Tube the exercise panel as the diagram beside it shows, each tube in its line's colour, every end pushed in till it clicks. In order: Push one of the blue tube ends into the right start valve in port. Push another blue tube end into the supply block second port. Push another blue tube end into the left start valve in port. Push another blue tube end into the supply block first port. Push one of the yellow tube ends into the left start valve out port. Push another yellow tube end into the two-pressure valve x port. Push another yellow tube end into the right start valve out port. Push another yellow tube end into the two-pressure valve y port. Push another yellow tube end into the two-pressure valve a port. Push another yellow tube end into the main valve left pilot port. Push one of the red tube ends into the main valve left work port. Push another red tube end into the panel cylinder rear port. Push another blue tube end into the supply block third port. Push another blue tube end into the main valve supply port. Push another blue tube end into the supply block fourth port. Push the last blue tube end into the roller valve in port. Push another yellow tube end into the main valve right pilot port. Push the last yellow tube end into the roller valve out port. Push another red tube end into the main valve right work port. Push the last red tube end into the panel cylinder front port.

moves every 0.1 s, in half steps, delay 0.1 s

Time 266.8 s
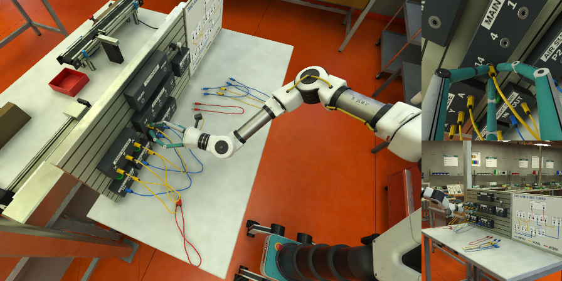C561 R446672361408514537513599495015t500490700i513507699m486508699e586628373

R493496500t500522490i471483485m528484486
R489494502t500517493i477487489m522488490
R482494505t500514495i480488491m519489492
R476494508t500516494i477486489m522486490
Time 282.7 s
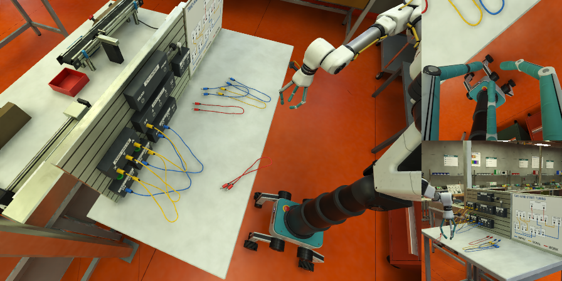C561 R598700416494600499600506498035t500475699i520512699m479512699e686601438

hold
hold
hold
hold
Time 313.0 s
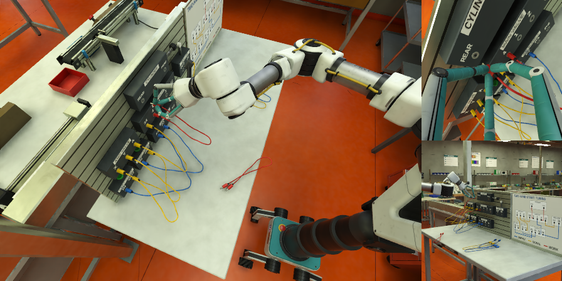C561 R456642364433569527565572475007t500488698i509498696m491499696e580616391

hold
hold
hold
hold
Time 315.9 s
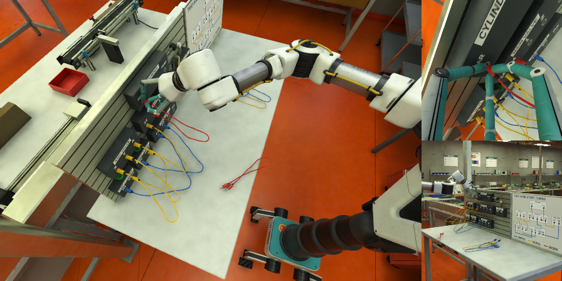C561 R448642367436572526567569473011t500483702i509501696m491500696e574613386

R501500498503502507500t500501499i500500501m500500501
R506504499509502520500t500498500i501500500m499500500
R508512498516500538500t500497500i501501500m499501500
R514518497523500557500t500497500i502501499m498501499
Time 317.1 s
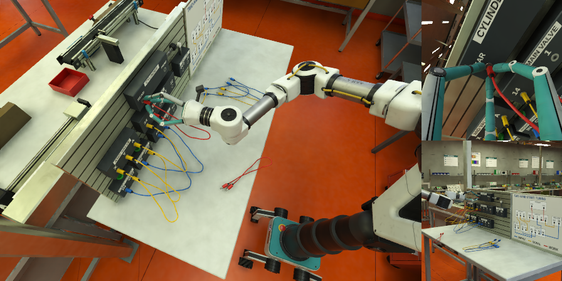C561 R449644367408515537514599494017t500480701i511502696m487503696e589637391

R502498497
hold
hold
R502496497t500507499i502505503m499505503
R502496497502498501500t500509499i500504503m501504503
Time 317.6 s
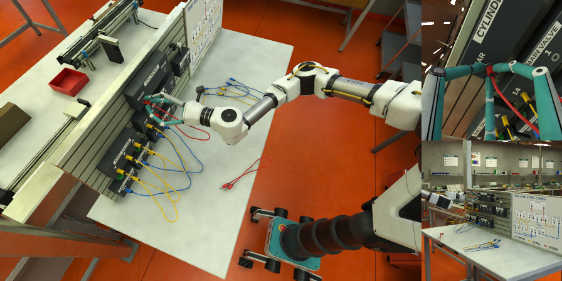C561 R449644367408514537513599495017t500480701i511502696m487503696e589638390

Rt500508499i499502502
R502496497t500504499i496499500m504499500
R499496497m504498500
R497496498t500506498i495498498m505497498
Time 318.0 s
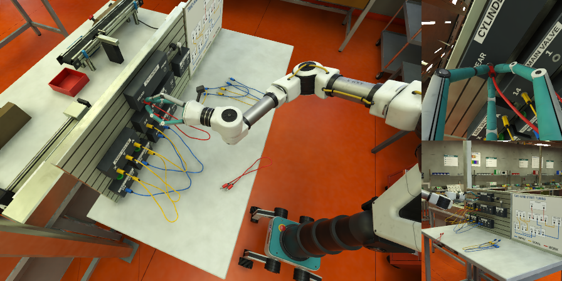C561 R449644367408513536512599495012t500489700i511506699m488507699e590638391

R490494501t500512496i488493495m512493495
R486494503t500517493i480488490m520488490
R480494506i481488491
R476496508
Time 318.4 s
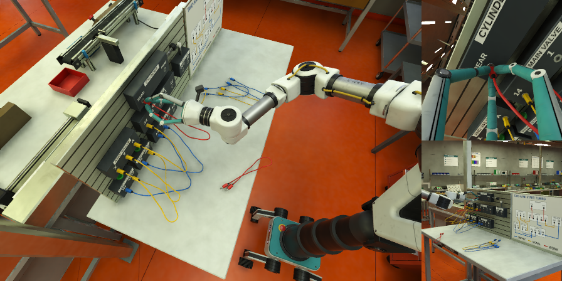C561 R448643367408513536513599495007t500492698i509506698m491506699e589637390

R472498511t500517493i478485489m522486489
R472498511t500520492i473483487m526483487
Rt500521491i471481485m528482485
Rt500522491i471482486
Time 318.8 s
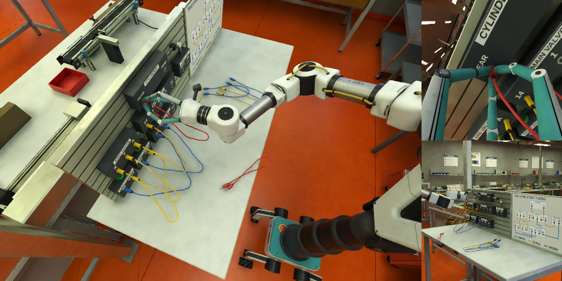C561 R446643368408513536513599495006t500493697i509506698m492507698e588637390

R492500502i471482485
R501500498t500522491
R508500495
R510500495
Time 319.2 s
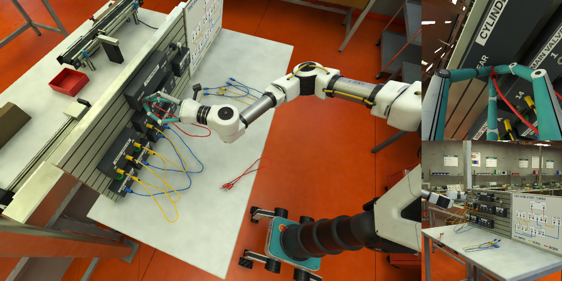C561 R446643368408513536513599495006t500493697i509506698m492507698e588637390

hold
R509500494
hold
hold
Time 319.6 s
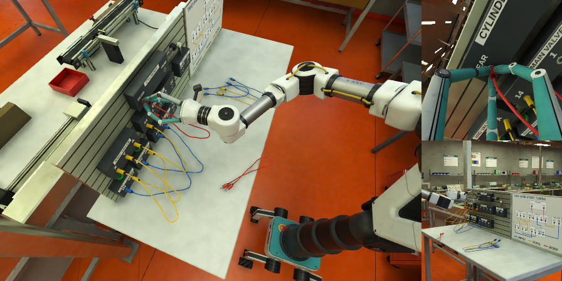C561 R446643368408513536512599495006t500493698i509505698m491506698e589637390

hold
R502496497
hold
hold
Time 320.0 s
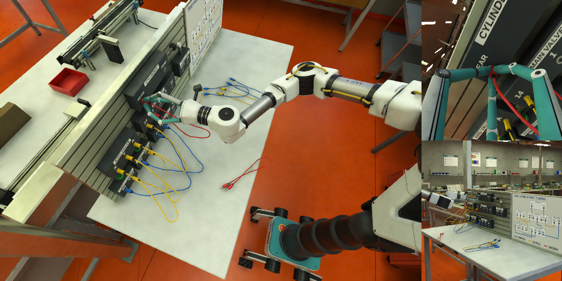C561 R446643368408513536512599495006t500493698i509505698m491506698e589637390

R505496496
R502496497
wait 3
Rt500517494i479488491m521488491
Rt500505498i494496498m506496498
Rt500499500i501500500m499500500
Rt500498500i501500500m499500500
Rt500498500i501500500m499500500
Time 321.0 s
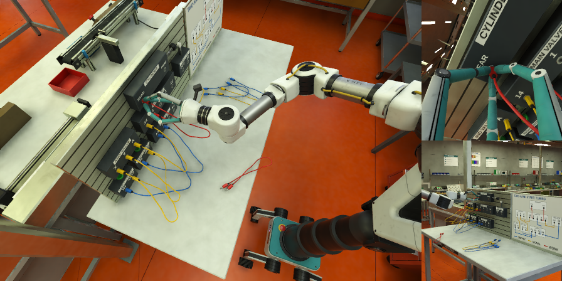C561 R446643368408513536513599495010t500491698i510507699m490507699e589637390

Rt500498500i501501500m498501500
Rt500493501i506503500m494503500
Rt500488501i510505500m490505500
Rt500489501m492503501
hold
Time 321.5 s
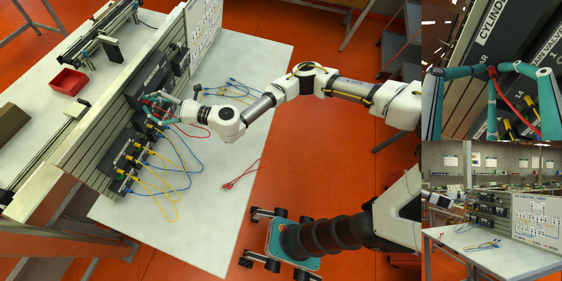C561 R446643368408513536513599495029t500480699i518511699m482511699e589637390

Ri501501501
Rt500499500
R506496494
R526486488
R550476482499498497500
R580464482498494492500
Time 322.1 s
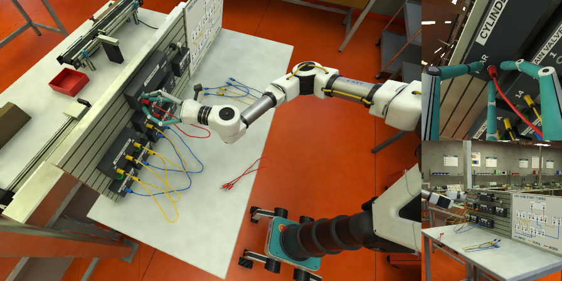C561 R447642368408513536513599495035t500476699i521512700m479512700e589637390

R597460488498490485500
R597466505498484477500
R584478513499482476500
R560488517498482477500
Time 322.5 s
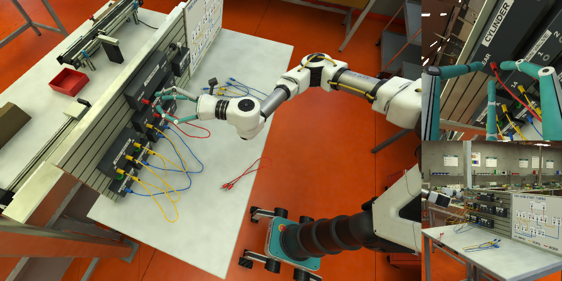C561 R461637365407521531520598495035t500476699i521512700m479512700e598633398

R543494511497486482500
R523496505
hold
hold
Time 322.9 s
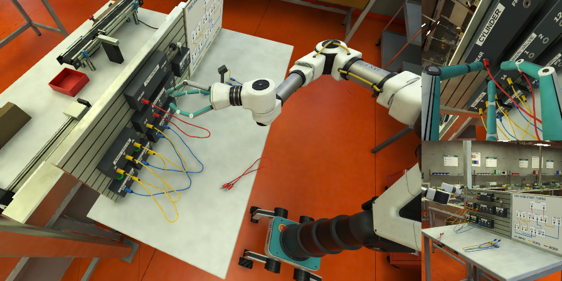C561 R470637368408531523531595496035t500476699i521512700m479512700e608626405

hold
hold
hold
R501496498
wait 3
B500499500
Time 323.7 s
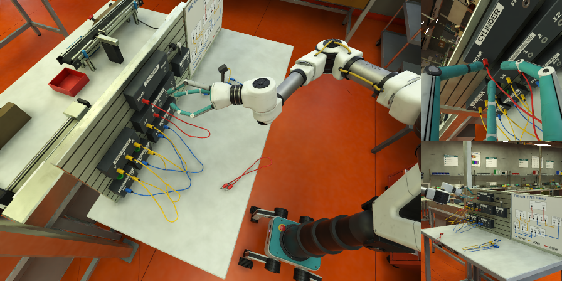C561 R470637368408532523532595496035t500476699i521512700m479512700e608625405

B500491500
B499477500
B498461500
B497450500
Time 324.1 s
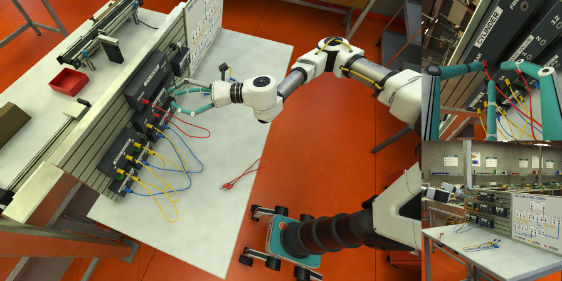C561 R471637371408532523532595496035t500476699i521512700m479512700e610625409

B497446500
B497449500
B498457500
B499471500
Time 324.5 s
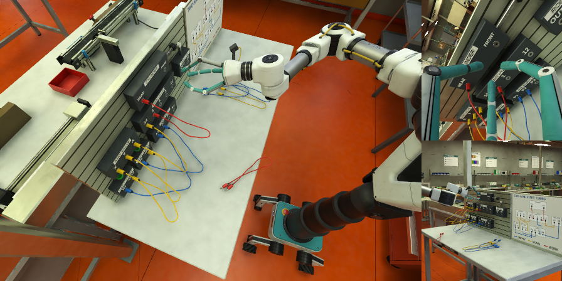C561 R481637396408532523531595495035t500476699i521512700m479512700e619625429

B499487500
hold
hold
hold
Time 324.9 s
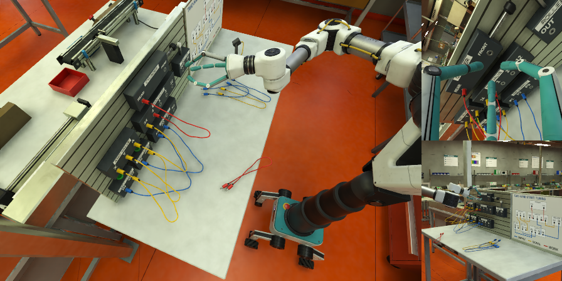C561 R483637399408532522532595495035t500476699i521512700m479512700e619626435

hold
R506500513500500500500
hold
hold
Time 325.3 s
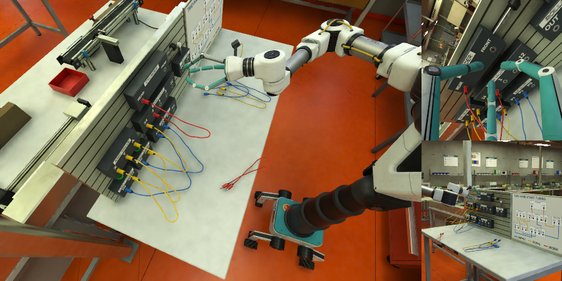C561 R482637398408532523532595496035t500476699i521512700m479512700e620625435

hold
hold
hold
R515514507499498497500 B500500500
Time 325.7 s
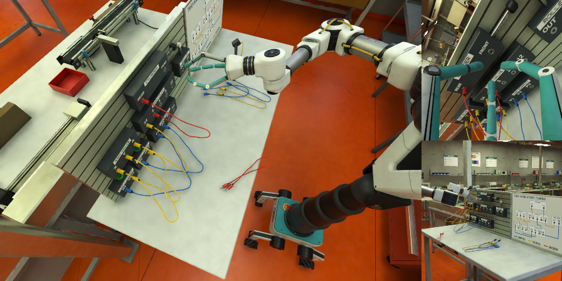C561 R482637399408532523532595496035t500476699i521512700m479512700e620625436

R528536520500494493500
R541564543499492487500
R548584559498488485500
R545600571497486482500
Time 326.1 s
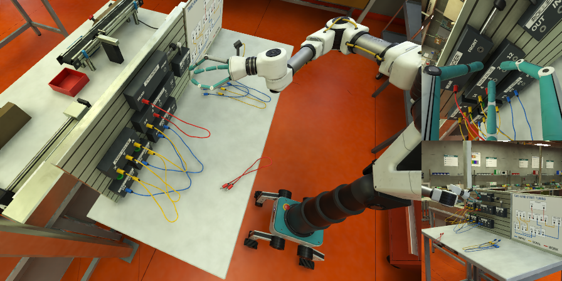C561 R487644403409536520536593497035t500476699i521512700m479512700e626625438

R541608581498484480500
R535610586497484479500
R534612588497484479500
R534612588497484479500
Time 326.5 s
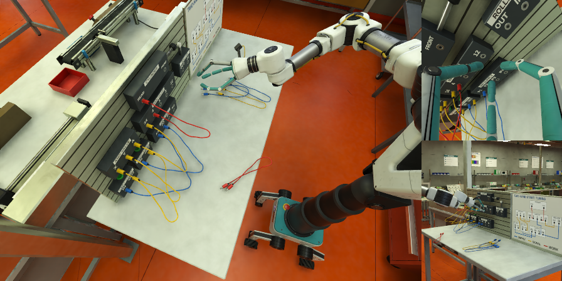C561 R494664416412547511547588499035t500476699i521512700m479512700e640623442

R534612588497484479500
R532612587498484477500
R532610587497484479500
R531610586498484480500
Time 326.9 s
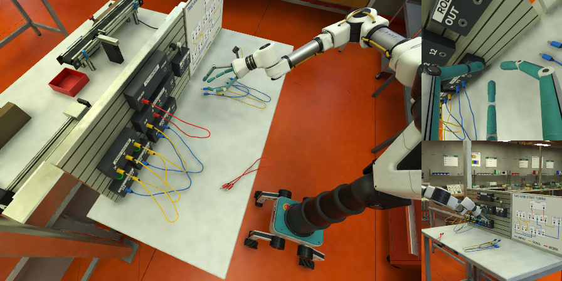C561 R500684431418558502558582502035t500476699i521512700m479512700e646620443

R533612583498486480500
R529602570499488483500
R524590556500490486500
R519568538500492488500
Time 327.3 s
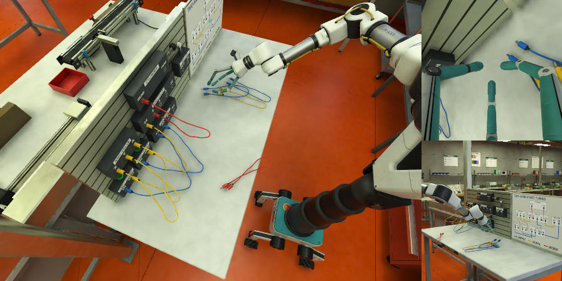C561 R506704444425566494566575506035t500476699i521512700m479512700e644616444

R514548526501496491500
R509526513
hold
hold
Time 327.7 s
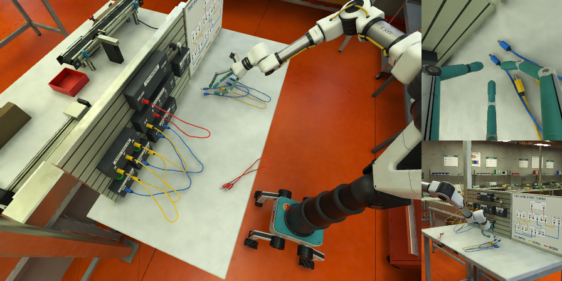C561 R508712449428569492569572508035t500476699i521512700m479512700e637612443

hold
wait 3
R504498490
hold
R504498490
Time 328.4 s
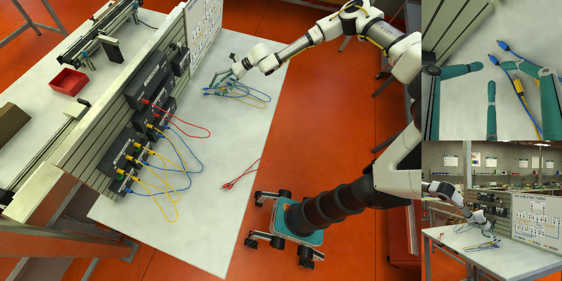C561 R508713449428569492569572508035t500476699i521512700m479512700e637612443

hold
hold
hold
R489506495t500504500i496497500m504498500
R476516497500502500500i495497500
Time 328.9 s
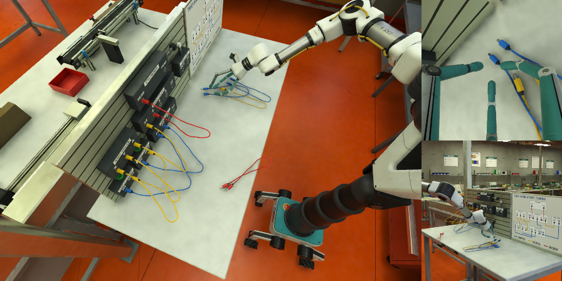C561 R508713449428569492569572508035t500476699i521512700m479512700e637613443

R460528496500504500500t500504501m504498500
R455534500500506500500t500503499i495497498m505497498
R461534499t500510497i487493495m513492496
R471532498t500501500i501500500m500500501
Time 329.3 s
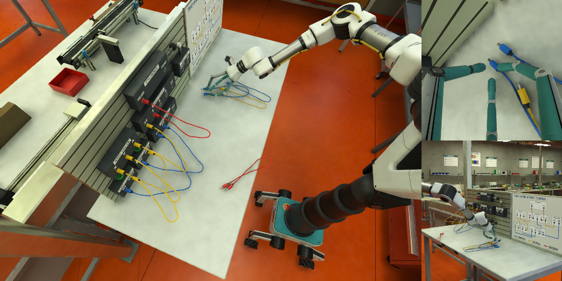C561 R501718449428569493569572506021t500482699i514508699m486508698e631615441

R483524496502502501500i504502502m496502502
R493518496i507504503
R500510496
Rm499501500
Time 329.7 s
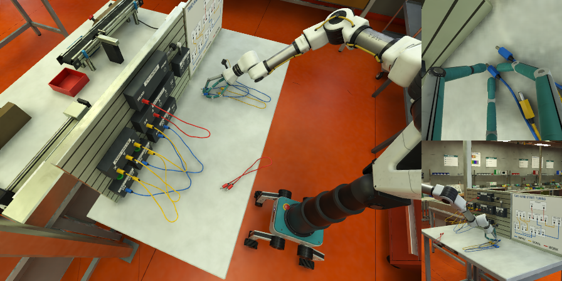C561 R498722450428569494569572506021t500482699i515508699m485508699e625619439

Rm499502500
R502502494
Ri502503501m499503501
Rm499504501
Rt500504500i480490492m520490492
hold
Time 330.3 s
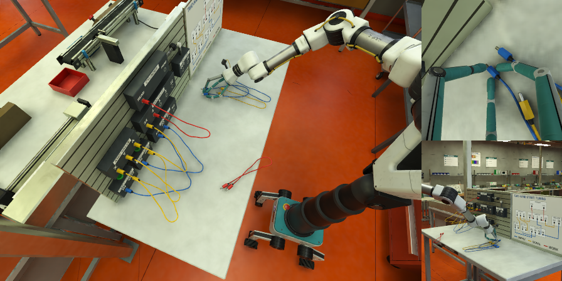C561 R498722450428569494569572506021t500482699i514507699m485507699e625620439

hold
Rt500501500i488501497m512501497
Rm512502497
hold
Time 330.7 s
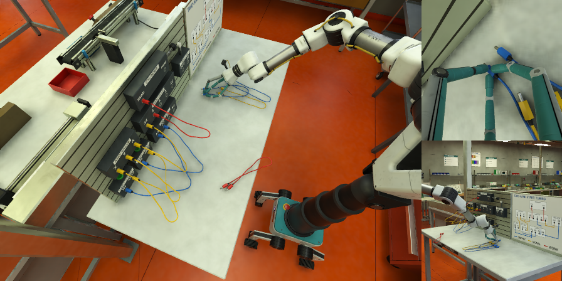C561 R498723450428569494569572506008t500486699i508501697m491501696e625620439

Ri489500496m512500496
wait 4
Ri484495494m516494494
Ri480492491m520492491
hold
Ri480496492m520496492
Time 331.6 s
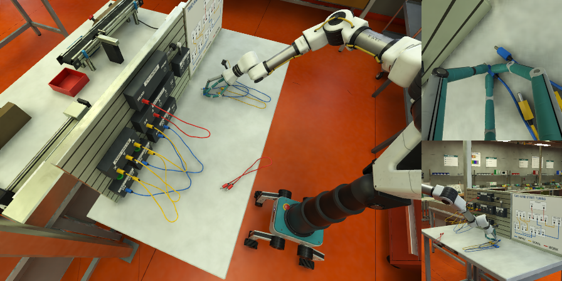C561 R498723450428569494569572506008t500486699i509499696m491499696e625620439

Rt500502500
Rt500503500
hold
hold
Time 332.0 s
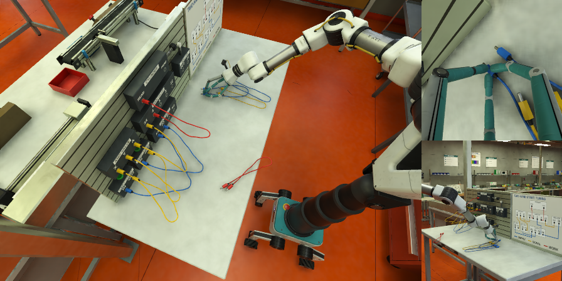C561 R498723450428569494569572506008t500486700i509498696m491499696e625620439

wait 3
R503496495
hold
hold
R504498493
